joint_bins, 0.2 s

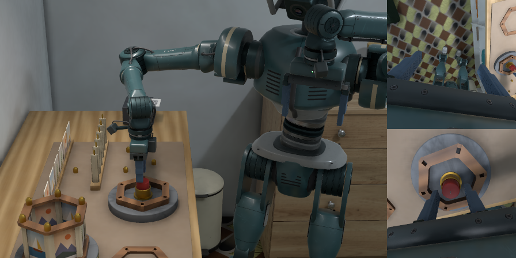R joints 29 80 -40 118 -103 85 -76, 353 -383 110, 0 0 -100, -94 -34 0, 48. L joints 132 21 -112 73 -51 97 -133, 487 113 439, 0 0 -100, 0 -100 0, 110. Torso joints 476. Base. Camera 1663 298 934, -84 -33 -42, -38 93 2

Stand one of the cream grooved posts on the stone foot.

130 150 135 124 149 125 107 112 128 128 128 128 128 128 128 255 128 128 128 128
